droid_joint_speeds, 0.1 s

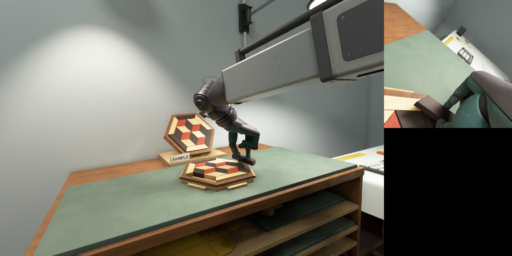R joints 0 80 177 -39 -91 107, 683 -124 897, -1 -5 -100, -24 -97 5, 1, tips 15 32 122, 16 63 122, 7 33 77, -8 29 70, -16 30 60. Torso joints 700. Base. Camera 269 353 1077, 82 -56 -13, -57 -82 -6

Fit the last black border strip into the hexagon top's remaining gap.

[-0.32, -0.01, -0.038, -0.07, 0.23, -0.28, 1.00, 0.000, 0.000, 0.000, 0.000, 0.000, 0.000, 0.005, -0.004, -0.013, 0.001, -0.003, -0.011, 0.000, 0.000, 0.000, 0.000, 0.000, 0.000, 0.00]
